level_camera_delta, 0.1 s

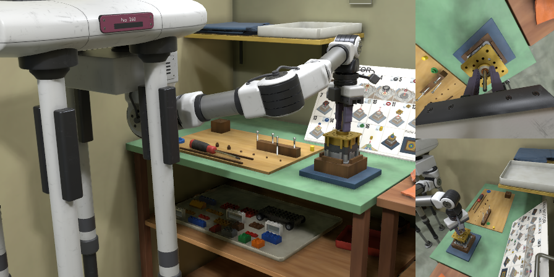R 375 380 1463, -1 100 0, 36 0 -93, 23. Base. Camera 1309, -1 27 96, 100 2 0

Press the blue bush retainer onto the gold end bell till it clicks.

R500499500500500500507 B500500500
